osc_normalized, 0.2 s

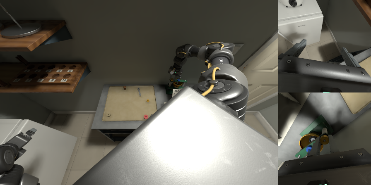R 375 -694 171, 0 0 -100, 93 36 0, 26. L 512 323 337, 69 21 -69, 29 -96 0, 110. Base. Head -41 54. Camera 106 -48 810, 45 -38 -81, -65 -76 0

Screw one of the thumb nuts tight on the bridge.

[0.000, 0.000, 0.000, -0.007, -0.001, -0.004, 0.71, 0.000, 0.000, 0.000, 0.000, 0.000, 0.000, -1.00, 0.000, 0.000, 0.000, 0.000, 0.000]
